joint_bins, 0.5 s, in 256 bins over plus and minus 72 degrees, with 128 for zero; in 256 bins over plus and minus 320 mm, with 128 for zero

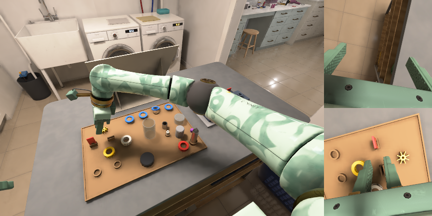R joints 83 8 -76 68 109 -92 -5, 564 38 98, 0 35 -94, 100 -4 -2, 22. L joints 28 67 -26 122 80 -92 68, 476 363 80, 42 0 -91, 0 -100 0, 110. Torso joints 286. Base. Head -25 44. Camera 162 -34 525, 65 -30 -70, -42 -91 0

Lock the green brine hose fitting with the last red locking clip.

127 118 128 117 124 132 126 51 128 128 128 128 128 128 128 255 128 128 128 128 128 128
